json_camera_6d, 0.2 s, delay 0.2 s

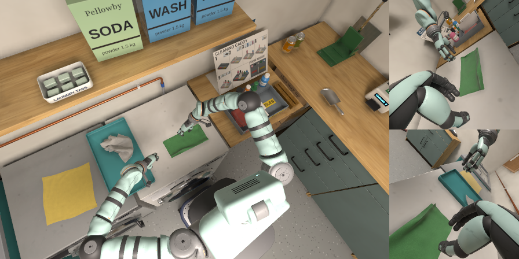R -50 18 1194, -6 40 91, -86 44 -25, 30, tips 13 18 105, 18 60 105, 3 61 105. L -212 173 1082, 0 32 95, -49 83 -28, 30, tips 13 -18 104, 18 -60 105, 3 -61 105. Base. Camera 1234, 4 -39 -92
{"right": {"position": [-0.050, 0.018, 1.194], "rotation": [0.500, 0.806, -0.318, -0.864, 0.436, -0.252], "gripper": 0.030, "thumb": [0.013, 0.018, 0.105], "index": [0.018, 0.060, 0.105], "middle": [0.003, 0.061, 0.105]}, "left": {"position": [-0.212, 0.173, 1.082], "rotation": [0.874, 0.462, -0.150, -0.486, 0.829, -0.279], "gripper": 0.030, "thumb": [0.013, -0.018, 0.104], "index": [0.018, -0.060, 0.105], "middle": [0.003, -0.061, 0.105]}, "base": [0.000, 0.000, 0.000]}

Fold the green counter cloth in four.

{"right": {"position": [-0.048, 0.048, 1.250], "rotation": [0.504, 0.803, -0.318, -0.861, 0.441, -0.253], "gripper": 0.042, "thumb": [0.013, 0.012, 0.105], "index": [0.018, 0.066, 0.105], "middle": [0.003, 0.067, 0.105]}, "left": {"position": [-0.212, 0.173, 1.082], "rotation": [0.874, 0.462, -0.151, -0.486, 0.828, -0.279], "gripper": 0.030, "thumb": [0.012, -0.018, 0.105], "index": [0.017, -0.061, 0.105], "middle": [0.003, -0.060, 0.106]}, "base": [0.000, 0.000, 0.000]}
